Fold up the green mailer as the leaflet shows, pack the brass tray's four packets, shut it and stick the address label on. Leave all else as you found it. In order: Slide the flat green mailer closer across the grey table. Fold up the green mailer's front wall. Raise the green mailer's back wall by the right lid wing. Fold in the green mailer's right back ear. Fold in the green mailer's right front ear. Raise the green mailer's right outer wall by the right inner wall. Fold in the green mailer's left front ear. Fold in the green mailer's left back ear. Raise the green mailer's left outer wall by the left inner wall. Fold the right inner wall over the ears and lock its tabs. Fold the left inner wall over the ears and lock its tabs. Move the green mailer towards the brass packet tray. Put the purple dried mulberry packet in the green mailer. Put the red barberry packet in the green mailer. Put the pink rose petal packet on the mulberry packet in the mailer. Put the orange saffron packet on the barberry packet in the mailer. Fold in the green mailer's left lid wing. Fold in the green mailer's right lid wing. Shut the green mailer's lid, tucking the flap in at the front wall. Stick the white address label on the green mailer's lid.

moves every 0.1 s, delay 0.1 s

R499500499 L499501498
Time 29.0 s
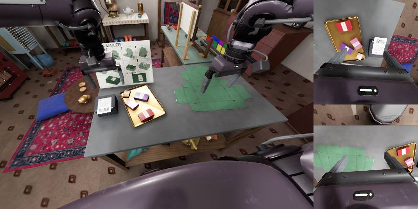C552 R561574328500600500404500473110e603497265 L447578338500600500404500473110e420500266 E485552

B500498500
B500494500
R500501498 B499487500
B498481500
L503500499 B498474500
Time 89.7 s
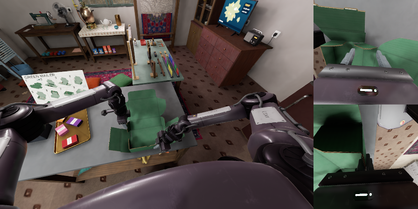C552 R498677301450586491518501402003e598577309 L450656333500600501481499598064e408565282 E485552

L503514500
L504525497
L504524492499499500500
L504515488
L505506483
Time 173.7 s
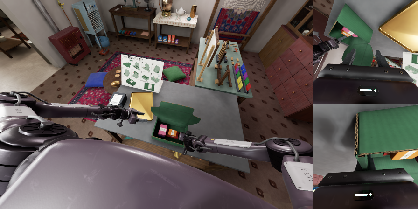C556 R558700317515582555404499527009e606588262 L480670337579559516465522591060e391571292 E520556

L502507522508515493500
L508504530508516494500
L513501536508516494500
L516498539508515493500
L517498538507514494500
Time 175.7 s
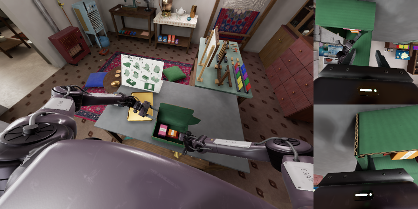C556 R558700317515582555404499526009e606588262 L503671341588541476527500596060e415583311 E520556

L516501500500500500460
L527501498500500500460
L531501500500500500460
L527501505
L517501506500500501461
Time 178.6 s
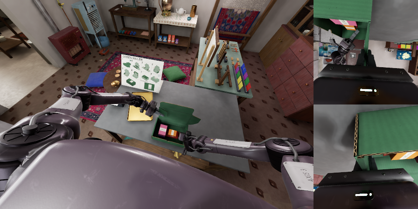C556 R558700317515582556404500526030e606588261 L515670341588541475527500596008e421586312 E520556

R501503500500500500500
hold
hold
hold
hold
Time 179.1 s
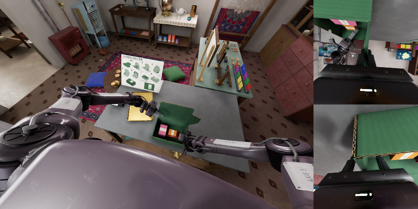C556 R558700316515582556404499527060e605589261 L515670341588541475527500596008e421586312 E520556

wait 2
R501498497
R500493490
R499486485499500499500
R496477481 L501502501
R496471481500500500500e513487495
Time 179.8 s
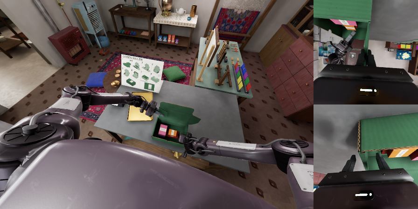C556 R556693310516582555404500527060e610585259 L515670341588541475527500596008e421586312 E520556

R496470481
R499476485501497501500
R505485492503493502500e511482497
R510492499504489502500e511481497
R514496502505487502500e510483496
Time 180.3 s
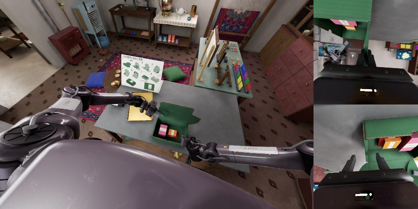C556 R557681304508580559402498517060e617575256 L515670342588540475527500596008e421586312 E520556

R515497504506485503500e511485492
R515497505506485503500e512488487
R515497505506485503500e513492482
R515497505506485503500e513493479
R515497505506485503500e512494478
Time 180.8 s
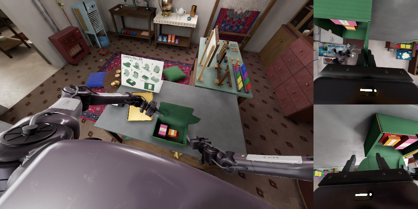C556 R565678306486573567401492488060e624569248 L515670342588540475527500596008e421586312 E520556

R515497504506485503500e510495479
R515498503506485503500e509495479
R514497504506485503500e507496481
R514497504506485503500e506496483
R515497503505485503500e505497485
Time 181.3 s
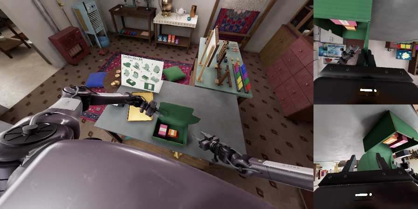C556 R571676308465565568408490462060e628568239 L515670342588540475527500596008e421586313 E520556

R515498503505486503500e504498487
R513497504505486503500e502501491
R513498507505486503500e501501495
R513498511506486503500e499503500
R512498517506485503500e497506506
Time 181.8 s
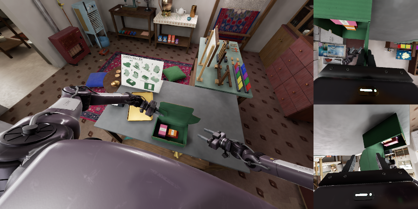C556 R579673311442555561424491436060e629569233 L515670342588540475527500596008e421586313 E520556

R510498527506484503500e493511514
R509499534506484503500e489516520
R509499536505484503500e485517527
R509500537505485503500
R509499537506485503500
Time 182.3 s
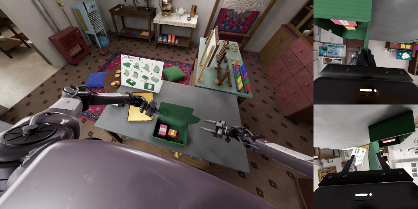C556 R583671328423545546447496415060e621580245 L515670342588541475527500596008e421586312 E520556

R503500531505488502500
R493500523503492501500
R485501512502495500500
R481503502501498500500
R482503490500498500500
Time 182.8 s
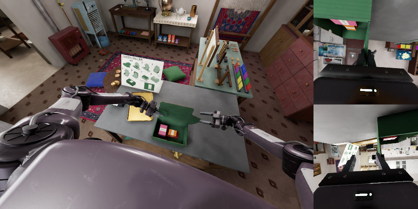C556 R577670337416541536461500408060e612586255 L515670341588541475527500596008e421586312 E520556

R486503480500497500500
R485503476500496500500
R480503477500495501500
R476504483500494501500
R472504490499493500500
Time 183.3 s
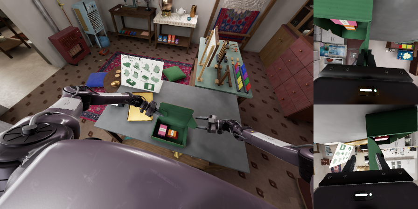C556 R567670327414540530468501405060e617581252 L515670341587541474529500596008e422586313 E520556

R477503495499494500500
R489503498
R498503500
hold
hold
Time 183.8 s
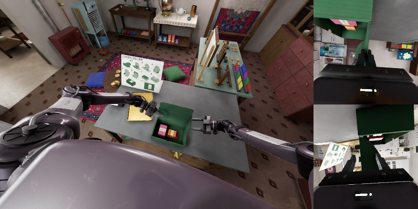C556 R560671325412541525473500404060e616581254 L515670341588541474529500596008e422586313 E520556

R489501506500500500460
R478501512500500500460
R477501517500500500460e490498516
R482501519500500500500
R491501513
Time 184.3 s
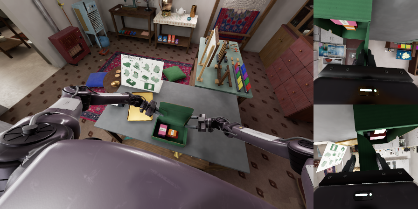C556 R551670330412541524473500404060e612581259 L515670342588541475527500596008e421586312 E520556

hold
R502502501
R502502502500500500460
R502502502500500500468
hold
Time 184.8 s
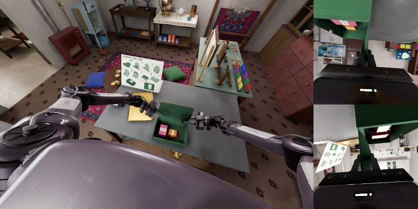C556 R551670331412541524473500404020e611582260 L515670341588540475527500596008e421586312 E520556

hold
hold
R500502501
R500502501500501500497
hold
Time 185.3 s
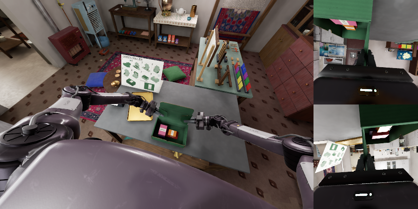C556 R551670331412541524474500404007e611582260 L515670341588540474528500596008e421586312 E520556

hold
L502502502500498500540
L502502502500498500540
L502502502500498500540
L502502502500498500540
L502501500500499500540
L502501500500499500538
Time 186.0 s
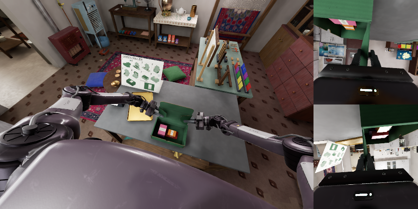C556 R550670331412541524473500404007e611582260 L515670342588540475528500596034e421586312 E520556

hold
hold
hold
hold
hold
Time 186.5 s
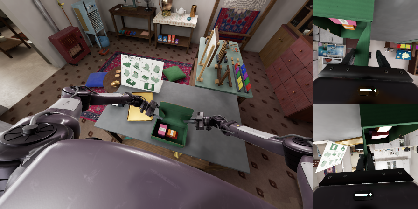C556 R550670331412541525473500404007e611582260 L515670341588540475527500596072e421586312 E520556

hold
L495502500
L485502500
L475502501
L468501504
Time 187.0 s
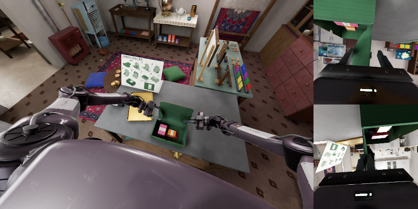C556 R550670331412541525473500404007e611582260 L508670341588540476527500596072e417585311 E520556

L471496509501500502500
L481486516503500505500
L494475521504500508500
L504466525506499511500
L510461527507499513500
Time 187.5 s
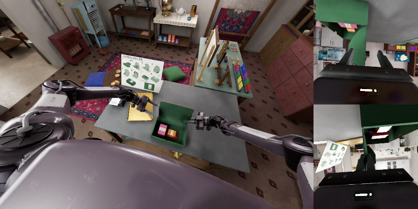C556 R550670331412541525473500404007e612582260 L500660350583551479526497597072e411574312 E520556

R502503501 L511460527507500513500
L516462522507500512500
R502504501 L525465513507499511500e505476510
R502505501 L534470504506499510500
L538475498505499509500
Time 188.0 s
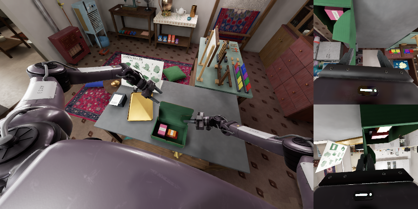C556 R551670331412541525473500404007e611582260 L511639359570571489526490596072e414561318 E520556

L542483494504500507500
L543492490503500505500
L544498487502500505500
L544500485502499505500e527498511
L538501483503499504500e521495508
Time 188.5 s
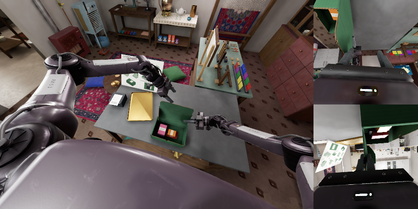C556 R550671332412541525473500404007e611582260 L533634353562578493527487596072e429559325 E520556

L526502480502500504500e512496504
L512502477502500504500
L500504475501499504500
L495509474501499505500
L495515473501500506500
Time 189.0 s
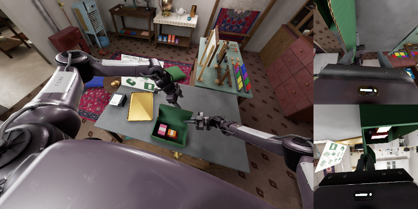C556 R550670331412541524474501403007e611582260 L539634341555583498526485595071e433558326 E520556

L496523475500500507500
L497529480499499508500
L498531485498499507500
L499531489498500505500
L500526492498500504500
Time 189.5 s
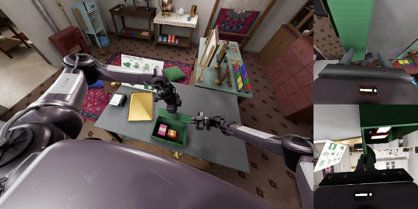C556 R550670331412540524474502403007e611582260 L536646332545589498527488596071e437562327 E520556

L500515497
hold
hold
R501502501500500500500
hold
hold
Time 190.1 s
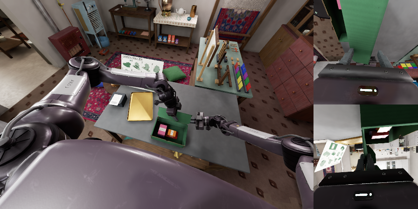C556 R550670331412540524474502403007e611582260 L536649331543590497527490596072e438563327 E520556

hold
R501502501499500500540
R501502501499500500540
R501502501499501500540
R501502501500501500540
R502502502500500500540
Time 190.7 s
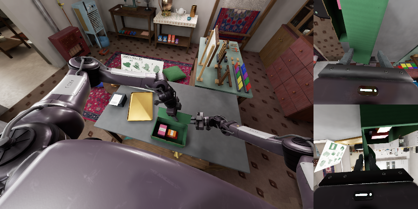C556 R550670331412540524474501403030e611582260 L536649331543590497527490596072e438563327 E520556

R502502502500500500530
hold
hold
hold
R508502496499501500500
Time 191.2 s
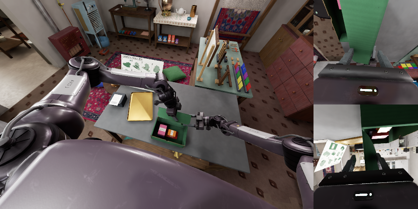C556 R550670331412541524474502403060e611582260 L536649331543590497527490596072e438564327 E520556

R518502490498501500500
R528502487
R533502487
R527504485499500497500
R516508483498500492500
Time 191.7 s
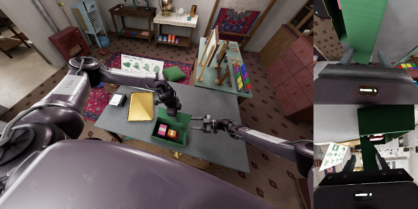C556 R563671324413543524473500404060e617579255 L536649331543590497527490596072e438564327 E520556

R504512481496500487500e513475496
R496514478495500484500e513476493
R493514476495500482500e511480494
R493515476494500482500e508485494
R494514476494500482500e506491494
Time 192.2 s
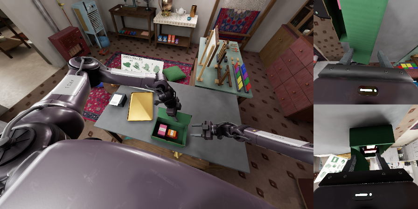C556 R561677312430568520472500404060e623569251 L536649331543590497527490596072e438564327 E520556

R494513477495499483500e505496492
R491514484496499487500e500504498
R488516492497500491500e495508505
R491512498
hold
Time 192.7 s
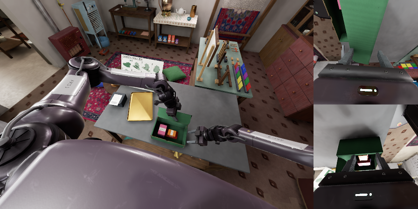C556 R556684304446583515473500404060e622571250 L536649331543590497527490596072e438564327 E520556

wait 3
L501503502
hold
R502502503
hold
hold
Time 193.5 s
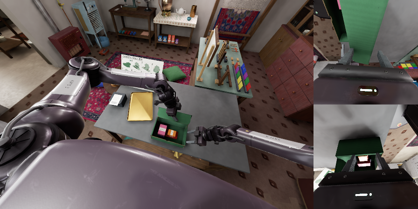C556 R556684304446583515473500404060e622571250 L536650331543590497527490596072e438564327 E520556

hold
R499509501
R498515501500501500500 L500504500
R499517501 L496508491
R501514501 L493513481
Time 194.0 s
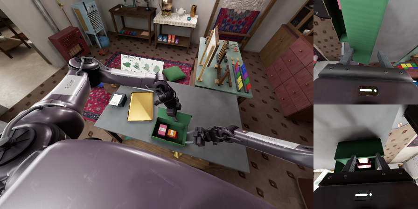C556 R555688305446582516472500404059e620574251 L535650329543590497527490596072e437564326 E520556

R503512500 L492518476501501501500
L492522476501501502500
R503512499499500498500 L493525479500500502500
L494527481500500502500
L495529483501500503500
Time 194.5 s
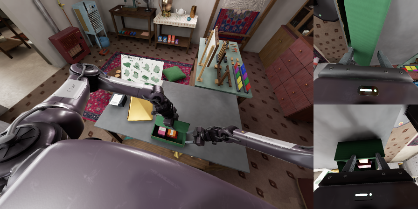C556 R555688306445582516472500404059e620575252 L531661317541591498528490596072e436571325 E520556

L496530485502500502500e500510497
L498528489503500501500
L499525493503500500500
L499523496503500500500
L500523498503500500500
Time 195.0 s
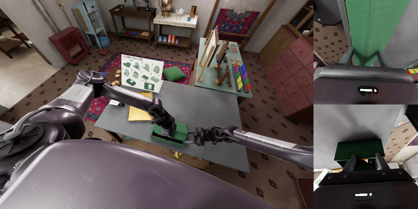C556 R555688306444582516472500404059e621575253 L530673311540591503528485595072e437577324 E520556

L500523500503499500500
L500522500
L499517497498500501500
L499511494494500502500
L498506491488500503500
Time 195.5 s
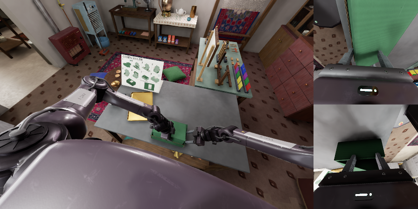C556 R555688306444582516472500404059e621575253 L529681308540592503527485595072e438581322 E520556

L497504486484500505500
L497506487484500505500e503497502
L498510491487500504500
L500512496492501503500
L501512499496501502500
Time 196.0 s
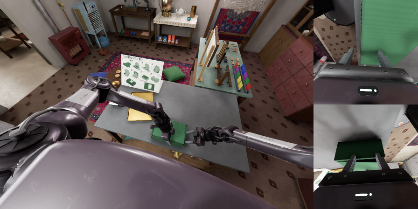C556 R555688306444582516472500404059e621575252 L527683303534592483527508596072e441581322 E520556

L501508501498500501500
L501505501
hold
hold
hold
R503498499499500498460 L496488503500500500460
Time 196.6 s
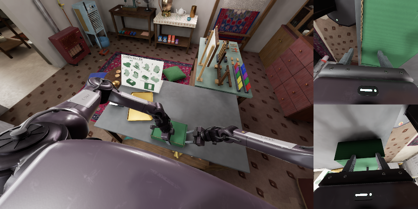C556 R555688306444582516472500404059e621575252 L527685303533592481528510596072e443583322 E520556

R503484500499500497460 L490474505500500500460
R503475506499500497460e507479500 L486471509503499500460
R508475511499500497500e504479504 L483478511506499501500
R515481523498500496460e498482512 L481486516510499502500
R522488534498500493460 L480493520514498502468
